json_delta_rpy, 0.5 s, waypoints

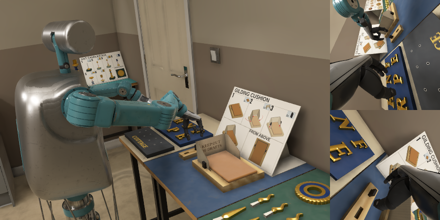R 589 22 889, -4 -21 -98, 100 -1 -4, 36, tips 15 11 124, 15 82 126, 6 43 74. L 514 306 935, 44 25 -86, -55 83 -4, 50, tips 15 -14 125, 21 -79 126, 4 -79 126. Base. Camera -104 -1216 1519, 39 86 -32, 89 -44 -11

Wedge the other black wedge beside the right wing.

{"right": {"position": {"x": 3.6, "y": 3.2, "z": -2.0}, "rotation": {"roll": 0.1, "pitch": -1.7, "yaw": -0.9}, "thumb": {"thumb_x": 0.8, "thumb_y": -0.1, "thumb_z": 0.0}, "index": {"index_x": -0.1, "index_y": 0.4, "index_z": 0.0}, "middle": {"middle_x": 0.0, "middle_y": 0.0, "middle_z": 0.1}}, "left": {"position": {"x": 0.1, "y": 0.0, "z": 0.4}, "thumb": {"thumb_x": 0.1, "thumb_y": 0.2, "thumb_z": 0.0}, "middle": {"middle_x": 0.0, "middle_y": 0.5, "middle_z": -0.1}}}
